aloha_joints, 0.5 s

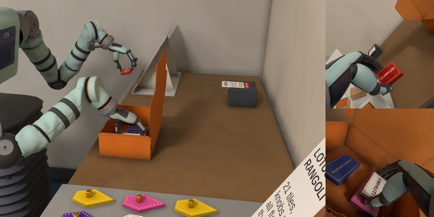R joints 46 22 -36 104 46 -100 89, 542 -36 36, 4 21 -98, 100 -1 4, 59, tips 13 4 105, 18 75 106, 4 75 105. L joints 14 29 26 137 72 -115 45, 443 359 141, 26 0 -97, -97 0 -26, 36, tips 13 -15 105, 18 -63 105, 3 -64 105. Torso joints 194. Base. Camera 772 -1045 556, -12 92 -38, 99 13 2
[0.248, 0.499, 0.455, 2.399, 1.265, -2.004, 0.792, 0.45, 0.013, -0.015, 0.105, 0.018, -0.063, 0.105, 0.003, -0.064, 0.105, 0.803, 0.383, -0.633, 1.820, 0.795, -1.742, 1.546, 0.73, 0.013, 0.004, 0.105, 0.018, 0.075, 0.106, 0.004, 0.075, 0.105, 0.194, 0.000, 0.000, 0.000]

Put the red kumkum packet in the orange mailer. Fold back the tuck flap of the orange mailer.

[0.482, 0.371, 0.087, 2.337, 0.987, -2.126, 1.008, 0.26, 0.013, -0.023, 0.104, 0.018, -0.058, 0.104, 0.003, -0.061, 0.105, 0.847, 0.370, -0.577, 1.872, 0.894, -1.886, 1.588, 0.91, 0.013, -0.004, 0.105, 0.018, 0.083, 0.106, 0.004, 0.083, 0.105, 0.194, 0.000, 0.000, 0.000]
